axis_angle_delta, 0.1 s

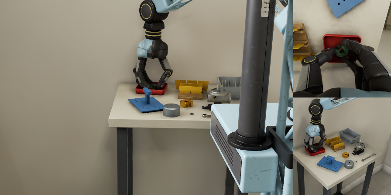R 842 317 892, 1 2 -100, 27 96 3, 40, tips 0 -33 176, 30 7 178, 0 30 178, -30 8 178. Camera -935 483 1426, 95 -8 -31, -8 -100 1

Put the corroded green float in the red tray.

position: 0.0 0.0 0.0; gripper: 2.6; thumb: 0.0 0.0 0.0; index: 0.0 0.0 -0.1; middle: 0.0 0.0 0.0
